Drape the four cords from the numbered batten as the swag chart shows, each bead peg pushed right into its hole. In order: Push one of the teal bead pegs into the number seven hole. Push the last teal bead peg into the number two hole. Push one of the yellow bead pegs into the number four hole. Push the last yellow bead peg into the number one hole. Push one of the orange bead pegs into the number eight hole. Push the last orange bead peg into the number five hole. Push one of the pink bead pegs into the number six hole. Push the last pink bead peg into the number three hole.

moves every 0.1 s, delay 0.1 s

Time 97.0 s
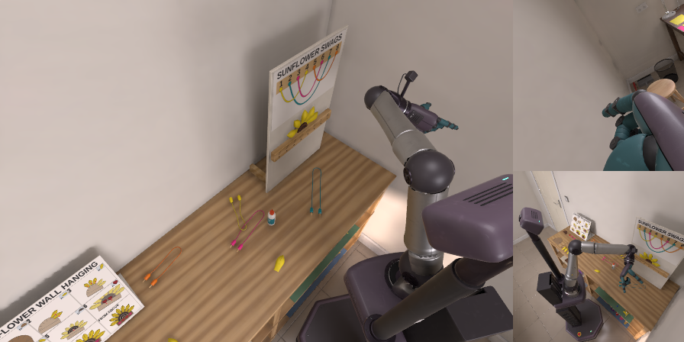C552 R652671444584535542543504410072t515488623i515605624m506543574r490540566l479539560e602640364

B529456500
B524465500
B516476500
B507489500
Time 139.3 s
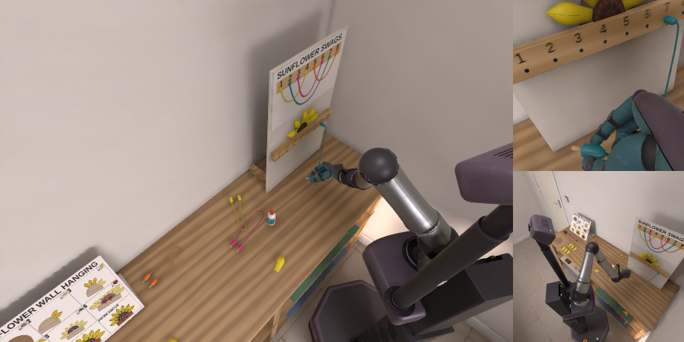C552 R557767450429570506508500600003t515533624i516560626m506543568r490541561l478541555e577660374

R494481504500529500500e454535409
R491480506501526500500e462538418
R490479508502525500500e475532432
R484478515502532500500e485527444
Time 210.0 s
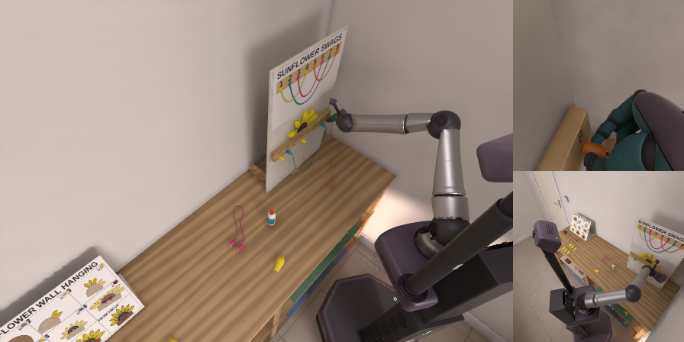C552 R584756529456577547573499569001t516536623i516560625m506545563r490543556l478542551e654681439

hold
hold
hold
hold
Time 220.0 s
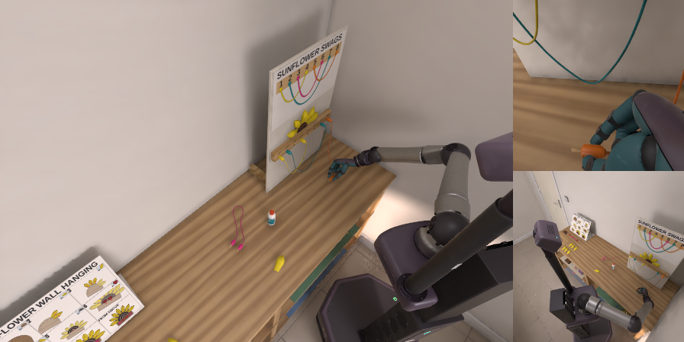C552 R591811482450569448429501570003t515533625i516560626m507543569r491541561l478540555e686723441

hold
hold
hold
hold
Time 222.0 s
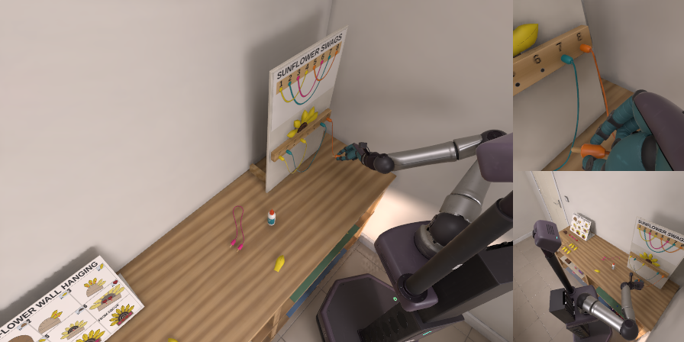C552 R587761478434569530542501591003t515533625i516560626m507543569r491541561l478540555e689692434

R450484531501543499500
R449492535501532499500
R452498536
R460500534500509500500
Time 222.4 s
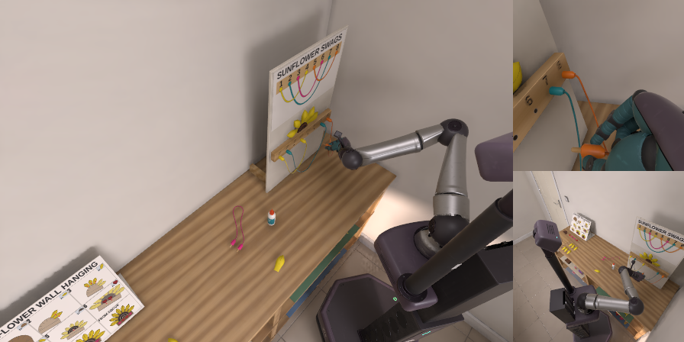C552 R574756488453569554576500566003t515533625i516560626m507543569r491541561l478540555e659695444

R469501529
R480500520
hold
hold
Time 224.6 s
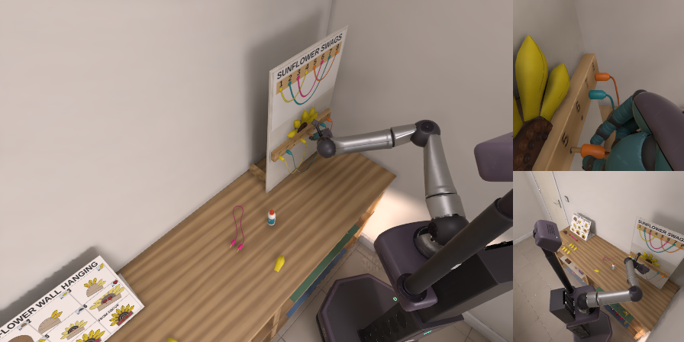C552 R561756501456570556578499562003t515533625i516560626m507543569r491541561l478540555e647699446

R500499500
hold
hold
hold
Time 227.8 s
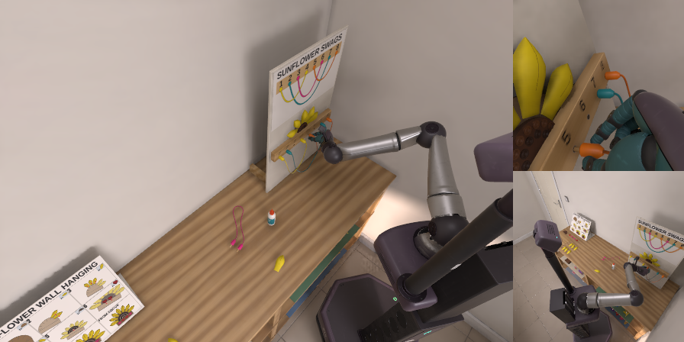C552 R561757501443559558571500570004t515533625i516560626m507543574r490540566l479539560e654700446

Rt503529487i505471486m500500497r500500497
Rt504532485i506468483m500500497r500500497l501500497
R499498499t504532485i506468483m500500497r500500497l501500497
R497498500500499501500m500500497r500500497
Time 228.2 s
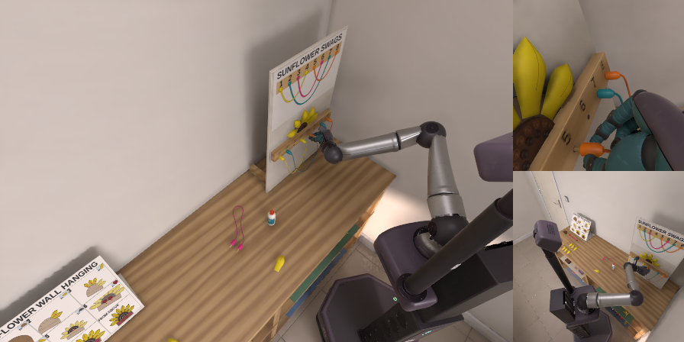C552 R561757501443559558571500570001t515535624i516559626m507543571r490540563l479539557e654700446

R495498500m500500497r500500497l500500498
R494498501m500500497r500500497l500500498
R493499501
R493499502m500500497r500501497l500501498
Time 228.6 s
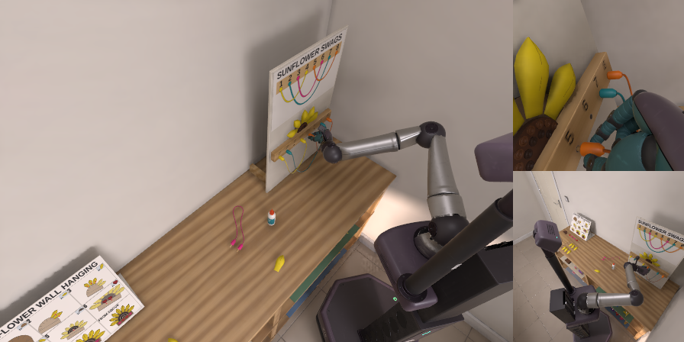C552 R560757502443559557571500570001t515535624i516559626m507544567r490540559l479540554e653700446

R493499502
R492499503m500500497l500501498
hold
Rm500501498r500501499l500501499
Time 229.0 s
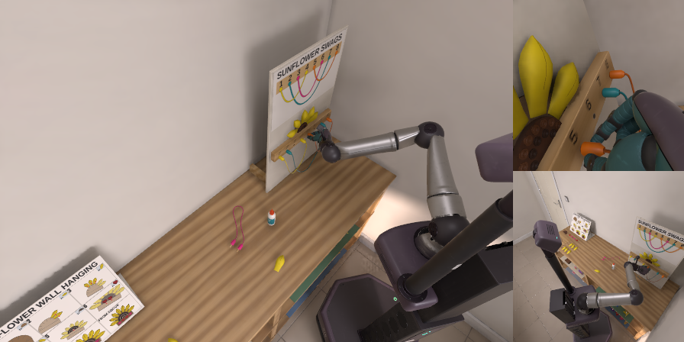C552 R558757503443559558571500570001t515536624i516560626m507544564r490541557l478541552e652701446

hold
R496498500
Rr499502499
hold
Rt503523491i505474489r500501500
R499498499t501508497i501491497r500499500
R503498499t500499500i500501500
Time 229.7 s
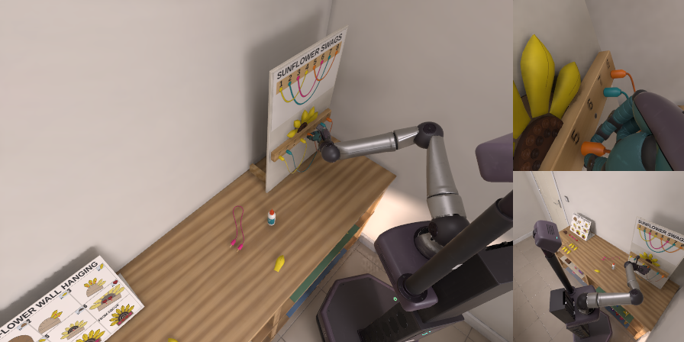C552 R558757503443559557571500570002t514536624i515561626m507545563r490542556l478542551e652701446

R504497498t500497500i500503500r500499500
R507495496t501495500i500504499
R512490490t501490500i500508499m500499505r500500503l501498502e512495498
R517485483i500506499m500499504r500499503l501498503e517490496
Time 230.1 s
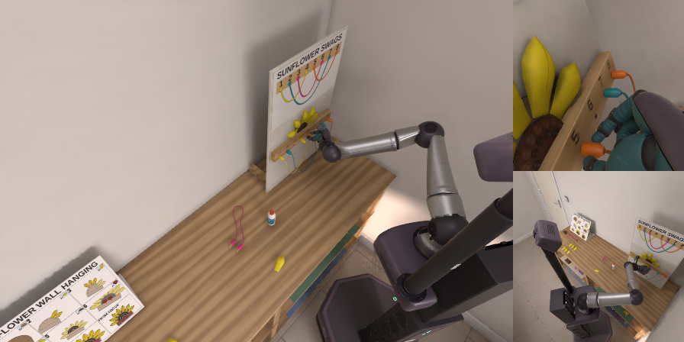C552 R559756502442558557571500571010t515530624i515566625m507544564r490541557l478541552e654700446

R522484472t500495500i500503500m499498507r500499507l501498506e521488495
R523487461500499500500m499500506e523487494
R514497446499496499500i500499500m500500506
R502507434498491498500r500500502l500500502
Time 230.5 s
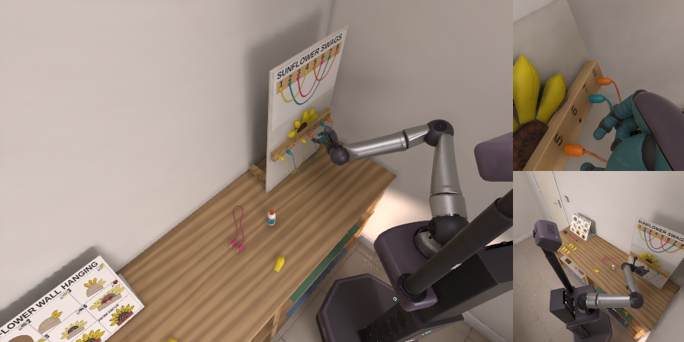C552 R566752491442559556570500572016t515525624i515570625m506543572r490540564l479539558e660696444

R488515426497484497500r500500502
R480520422497477495500r500500502l500500502e494501501
R475522421496471494500l500500501e494501501
R473523421496466492500e495502501
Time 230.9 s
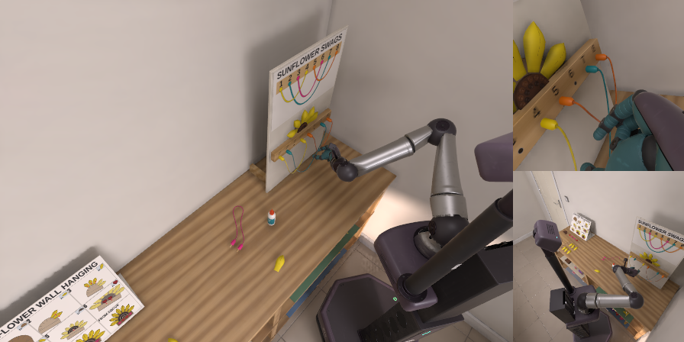C552 R560758468434563542554500584016t515525624i515569625m507543573r490540566l479539560e659695444

R472524421496463492500e493501501
R470524423497462491500e489501502
R465525426498461491500m499501501e480502502
R458527430499461491500e471505503
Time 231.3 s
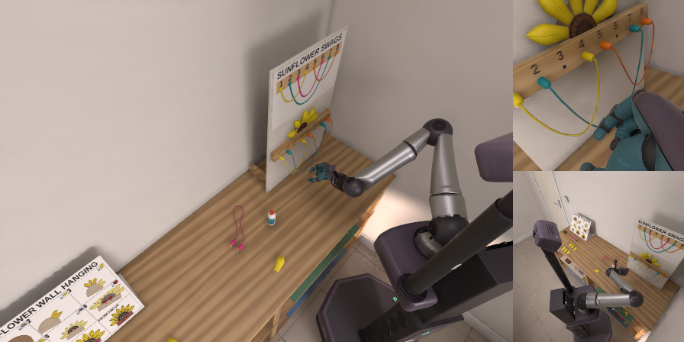C552 R551766443430570513517500599016t515525624i515569625m506543574r490540566l479539560e655695445

R449530437500461491500e461508503
R441532444500461491500e453510502
R434533454501461491500e446510499
R428534461503461491500e441510496
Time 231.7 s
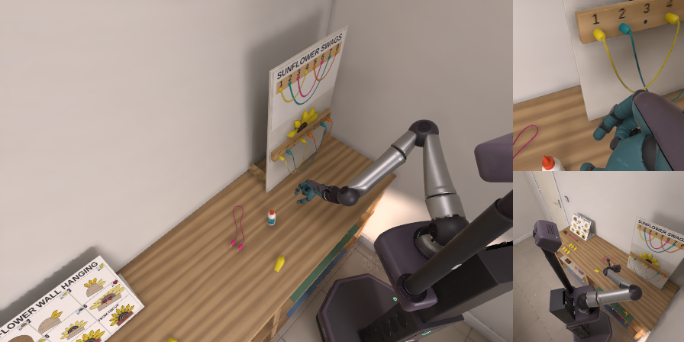C552 R534776424438577485476500597016t515525624i515569625m506544574r490540566l479539560e642698445

R425534466504462491500e434508490
R423534469505462492500
R422534470505463493500
R422535471505464494500
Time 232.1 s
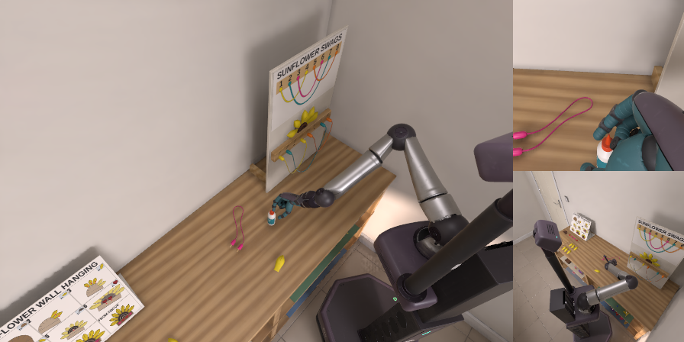C552 R511788412457583466439501579016t515525624i515569625m506544574r490540566l479539560e620700441

R425536471505469496500
R430538472505475497500
R441540474504483499500e430520454
R454541478503490500500e447531464
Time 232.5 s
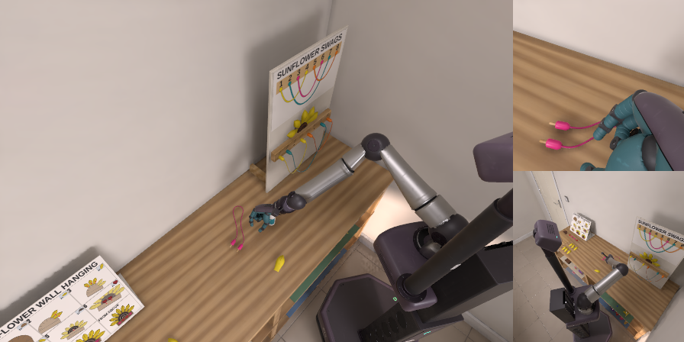C552 R490801403472587459418501557016t515525624i515569625m506544574r490540566l479539560e595700427

R470540483e466540479
R482536488e481540490
R491526493e491530496
Re497518499
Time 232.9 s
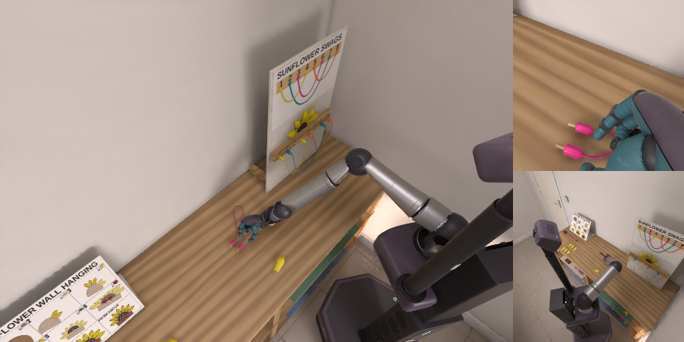C552 R482813398474587459416501554016t515525624i515569625m506544574r490540566l479539560e586711422

hold
hold
hold
hold
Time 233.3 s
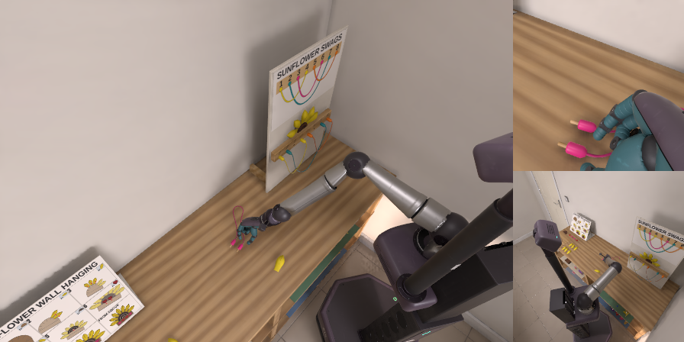C552 R481814398474587459416500554016t515525624i515569625m506544574r490540566l479539560e586714422

R494506492501500500500
R488512486
R487519484
R491520488
R497517494
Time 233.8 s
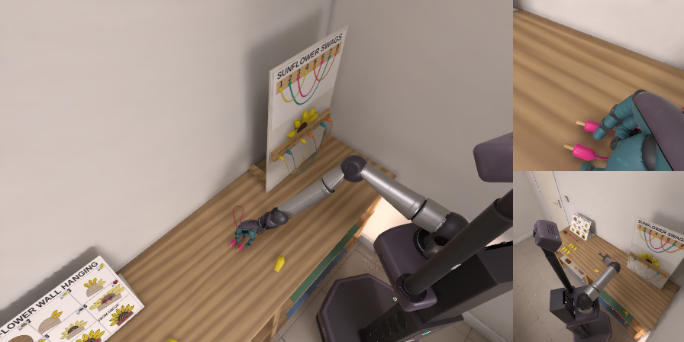C552 R478818395474588460416500554016t515525624i515569625m506544574r490540566l479539560e582718418

R500513497
hold
hold
hold
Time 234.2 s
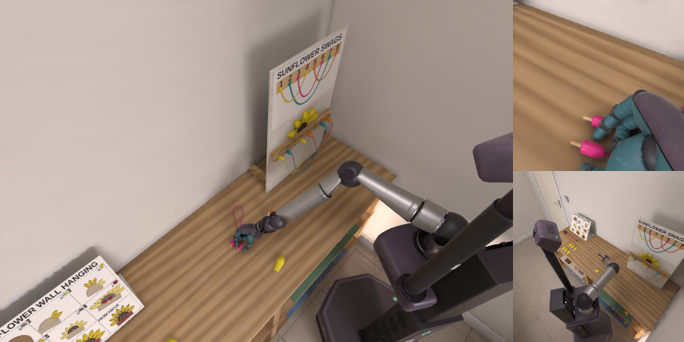C552 R477822394474588460416500554016t516525624i515569625m506544574r490540566l479539560e582721418

R501502498
Rt499505499i500495499m500500499
Rt500512497i501488497m500500497r500500497l501500498
Rt501518495i502483495
R500501499t500512497i501490497m500500497r500500497l501500497
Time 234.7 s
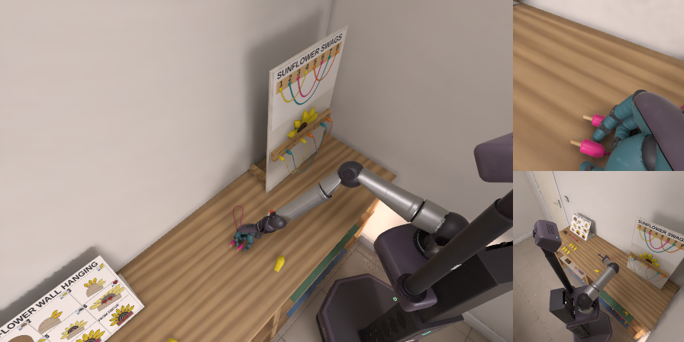C552 R477822394474588459416500554006t517531622i516561623m506544572r490540564l479539559e581721417

Rt499503500i500498500m500500497r500500497l501500497
Rt499499501i500501501m500500497
Rm500500497r500500497l500500498
R501500500t499501500i500498500m500500497r500500497l500500498
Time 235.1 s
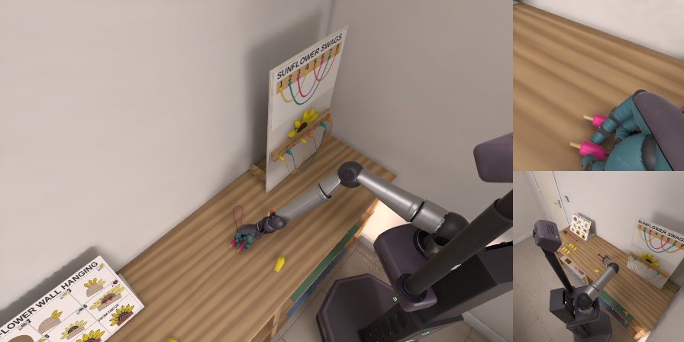C552 R477822394474588460416500554004t517533623i516561624m506544569r490540561l480539555e581721417

R500500500m500500497l500501498
Rt499502500r500501498
R499500500t499503500i500497500m500501498l500501499
R500499500r499501499l500501499
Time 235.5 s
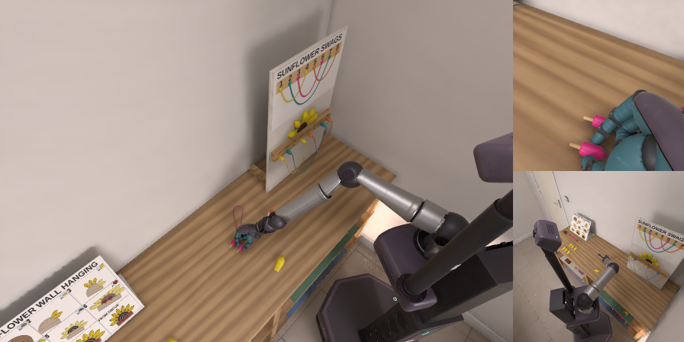C552 R477822394474588459416500554005t517532623i516560624m506544565r490541558l479540553e581721417

R500497500t499504499r499501499
R500490500t499506499i500497499
R500481500r500501500
R501470499t499502500i500498499m500500501e498472496
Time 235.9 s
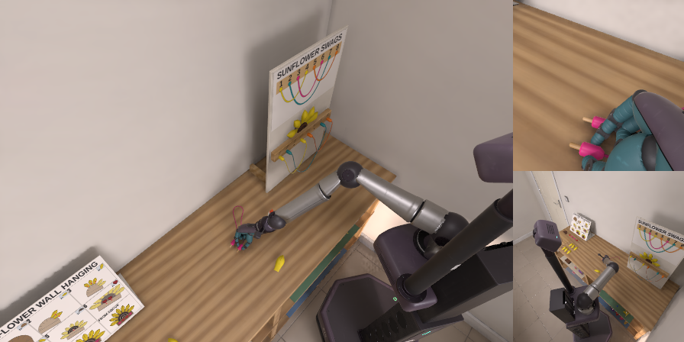C552 R477821394474588460416500554004t516533623i516560625m506545564r490542557l479541552e581719417

R502465499t500501500m500499502r500500501l500500501e500465495
R502471499m500499503r500500502l500500502e500471495
Ri500498500e498483495
Rr500500502
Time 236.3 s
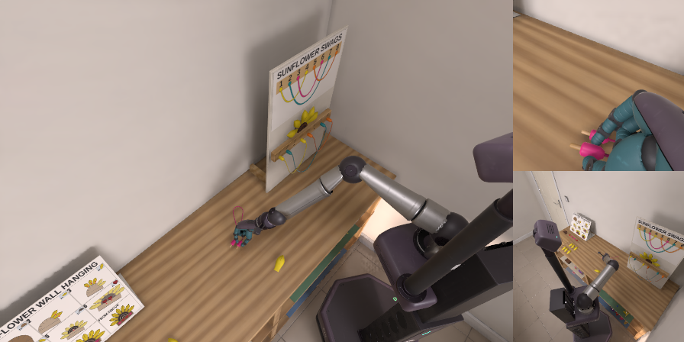C552 R476812394473588460416500554005t515533624i516560624m506544566r490542559l478541554e581710416

Rm500500501
Rt501503499
hold
R502496499i500497499
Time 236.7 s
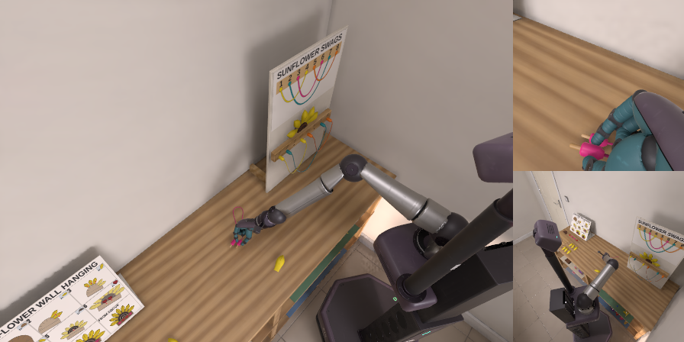C552 R476811394474588460416500554004t516533624i516561625m506543567r490542560l478541554e581709415

R504485498t500502500
R506470497
R509453496l501499501
R512440494500501500500e509440486
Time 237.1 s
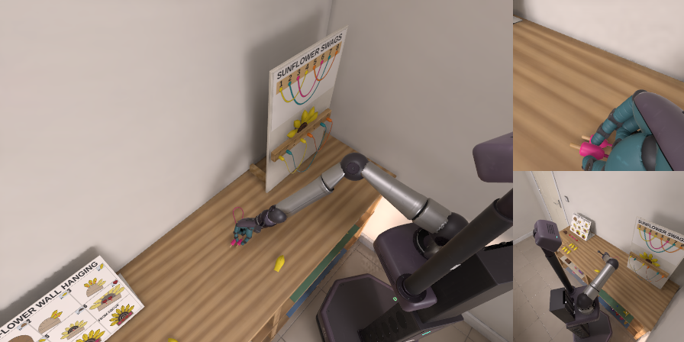C552 R477806394474588460416500554004t516533624i516560625m506543567r490542560l478541554e582703415

R514428492500503500500e513429478
R516420492500506500500e517422470
R517414491500509500500e522421464
R518411491500513499500e528426465
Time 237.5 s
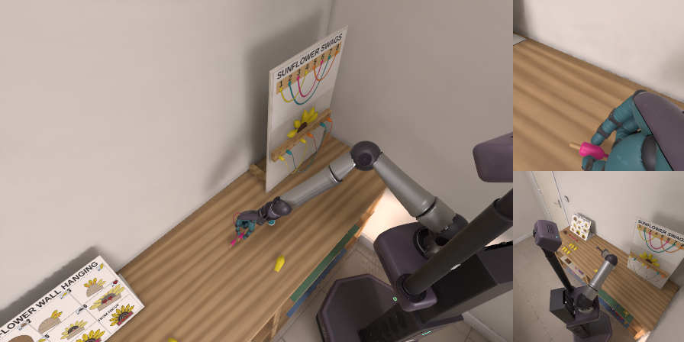C552 R481784392472588461418499557004t516533624i516560625m506543567r490542561l479540555e587680408

R519410490500516499500
R519411490500519499500
R522411489500520499500
R526413491500522500500
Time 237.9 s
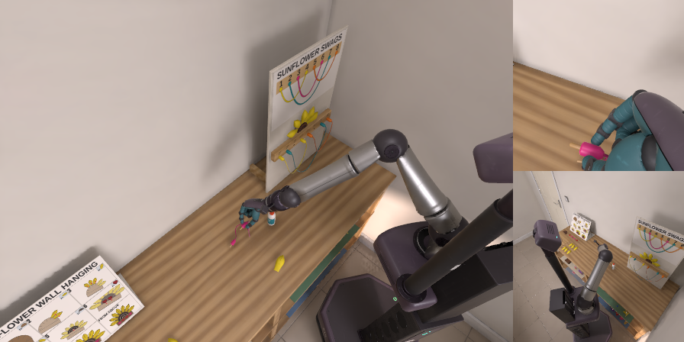C552 R485756390466588466429500571004t516533624i516560625m506543567r490542561l479540555e598660399

R537419495500522500500
R550428499500523500500
R566446505500523499500
R578463511500524499500e563461458
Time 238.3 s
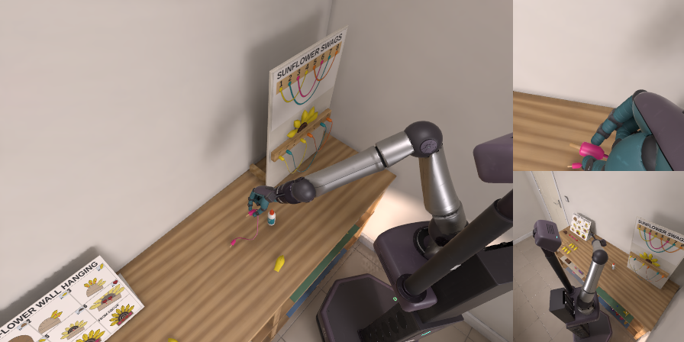C552 R496732390458587475448499585004t516533624i516560625m506543567r490542561l479540555e615645389

R585480516500524499500
R588491520500524499500
R588498524500523500500
R587501530500523500500
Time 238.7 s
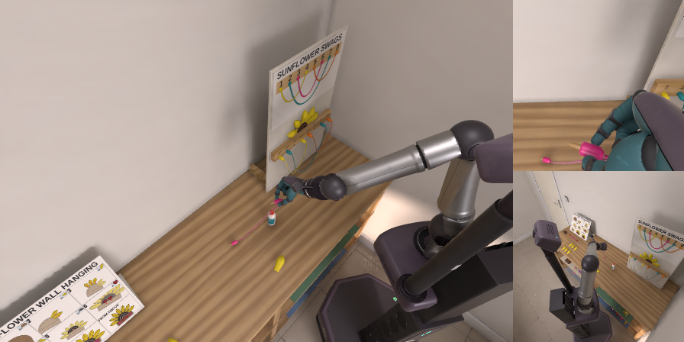C552 R521725395454587486471500596004t516533624i516560625m506543567r490542561l479540555e635636375

R581505540500524500500
R574507551500524499500
R562511562500524499500
R552513571499524499500
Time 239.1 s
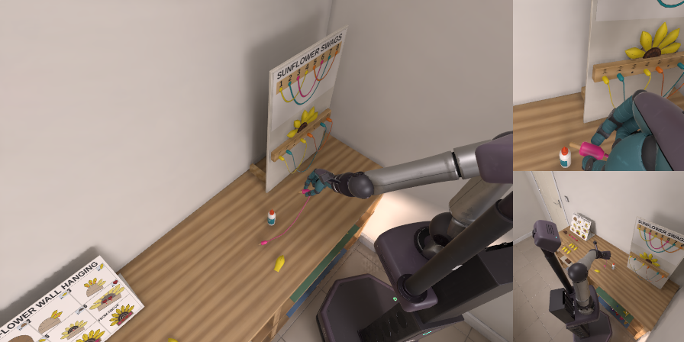C552 R545726408451587498495500600004t516533624i516560625m506543567r490542561l479540555e647634364

R544515576500524500500
R539515579500524500500
R538515580500524500500
R539515580500523500500
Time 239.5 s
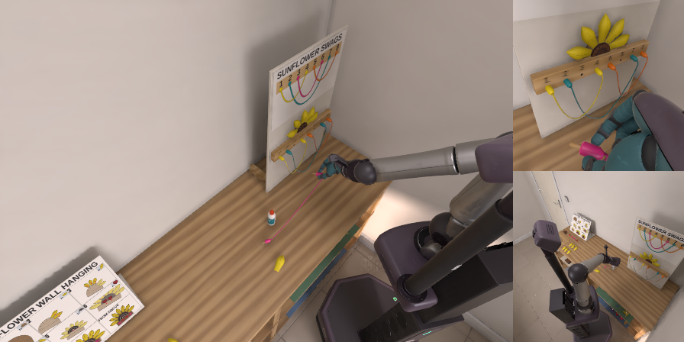C552 R559731432452587510521500598004t516533624i516560625m506543567r490542561l479540555e643634370

R542514578500523500500
R545513577501523500500
R548512574501524500500
R552512572501523499500
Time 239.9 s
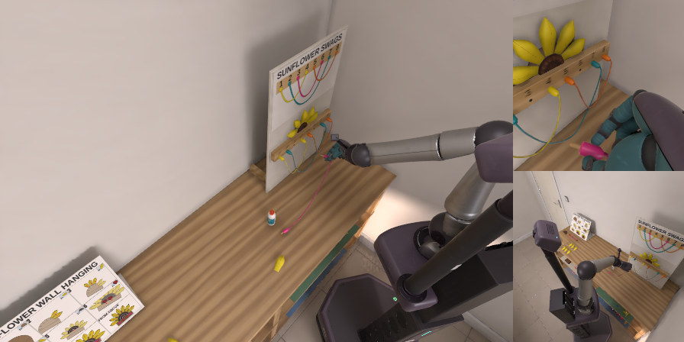C552 R571735457456588521544501590004t516533624i516560625m506543567r490542561l479540555e639636381

R554511571501522499500
R555512570500520500500
R548515572500517500500
R537519572500514500500
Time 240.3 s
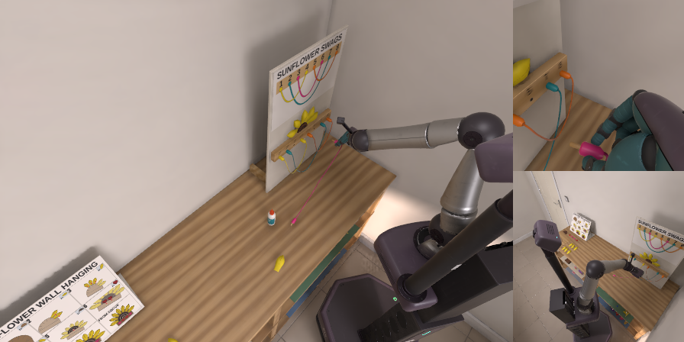C552 R587739480463588530563500577004t516533624i516560625m506543567r490542561l479540555e637640392

R509526566501510500500e479529553
R482532556501508500500t501503499
R459533539
R450530524
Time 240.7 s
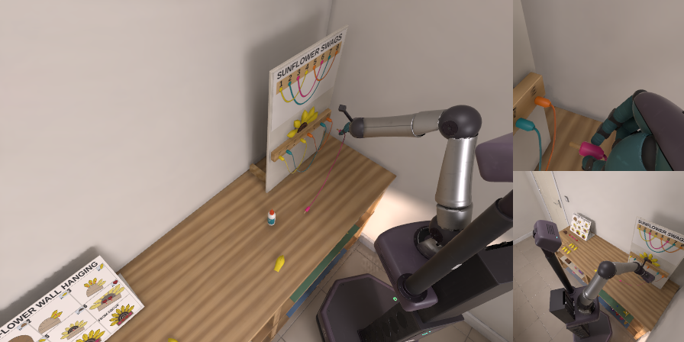C552 R590748500466588534572500570004t516533624i516560625m506544567r490542561l479540555e630650409

R451524513
R459518507
R473511504
R486506501
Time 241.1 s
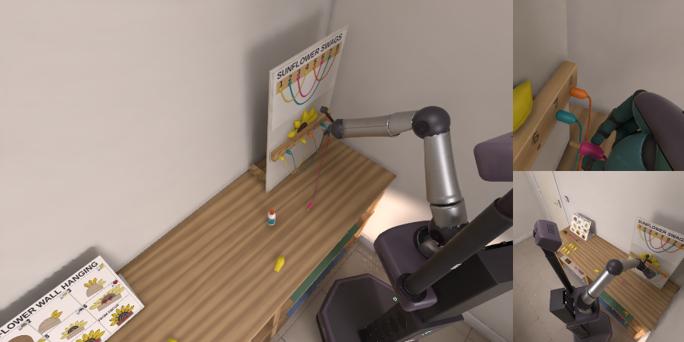C552 R575755506467588535573500569004t516533624i516560625m506544567r490542561l479540555e621658416

hold
hold
hold
hold
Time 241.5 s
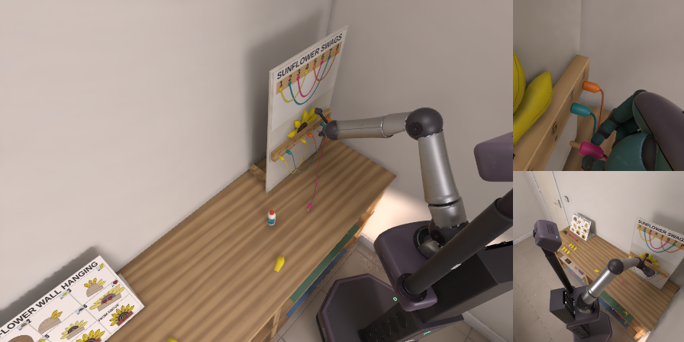C552 R573756506467588535573500569004t516533624i516560625m506544567r490542561l479540555e620659416

hold
hold
hold
hold
